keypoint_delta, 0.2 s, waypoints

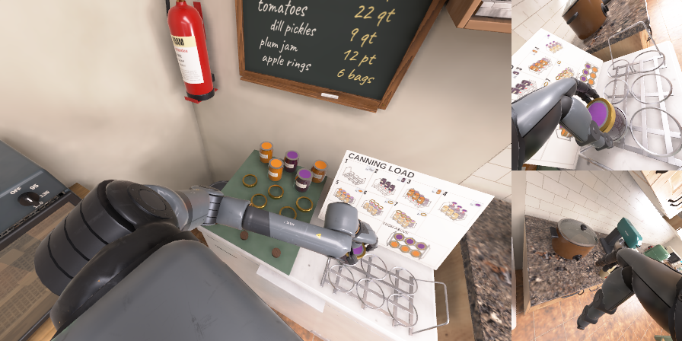R 626 298 -112, 2 100 1, 97 -2 25, 96, tips 17 -13 122, 29 106 123, 6 107 125, -18 107 121. L 318 639 232, -1 100 1, -99 -1 -14, 78, tips 17 0 124, 28 -94 125, 6 -95 125, -13 -40 64. Base. Camera 741, 0 75 66, 100 0 0

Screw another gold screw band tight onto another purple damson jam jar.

R500500500 L500488500505499502496499500t500499500i500501500m500501500r500500502 B500500500
